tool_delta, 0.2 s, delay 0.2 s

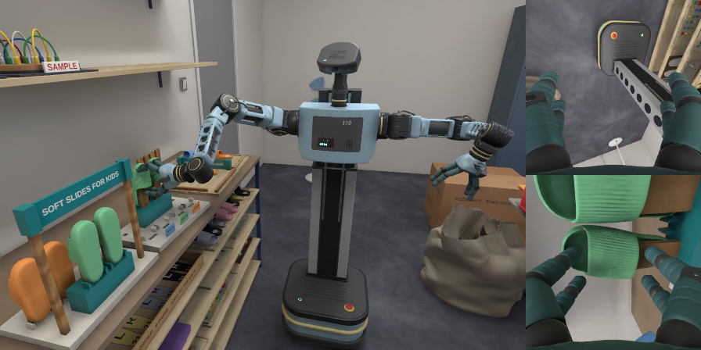R -410 407 1002, -92 26 30, 23 97 -12, 67, tips 19 -42 131, 19 41 131, -19 42 131, -19 -41 131. L 664 456 1008, -32 92 22, -92 -36 16, 112, tips 19 66 131, 19 -66 131, -19 -66 131, -19 66 131. Base. Camera 594, -1 37 93, 100 2 0

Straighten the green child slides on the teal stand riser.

R499507463500500500501t500500500i500500500m500501500r500500500 L500500500500500500500 B500500500
